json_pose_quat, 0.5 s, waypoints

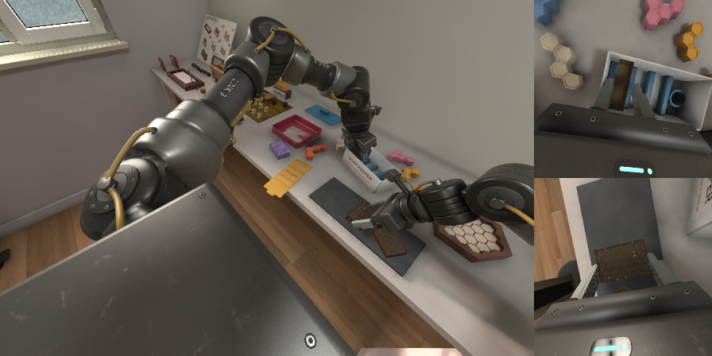R 507 99 30, 0 48 -88, 100 0 0, 80. L 707 256 57, 45 -14 -88, -30 -95 0, 33. Base. Camera 100 60 521, 42 51 -75, 77 -64 0
{"right": {"position": [0.507, 0.099, 0.030], "rotation": [0.177, -0.684, -0.685, -0.176], "gripper": 0.080}, "left": {"position": [0.707, 0.256, 0.057], "rotation": [0.038, 0.958, -0.145, 0.243], "gripper": 0.033}, "base": [0.000, 0.000, 0.000]}

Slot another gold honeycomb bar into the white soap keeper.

{"right": {"position": [0.507, 0.099, 0.040], "rotation": [0.179, -0.684, -0.685, -0.177], "gripper": 0.076}, "left": {"position": [0.708, 0.256, 0.064], "gripper": 0.031}}
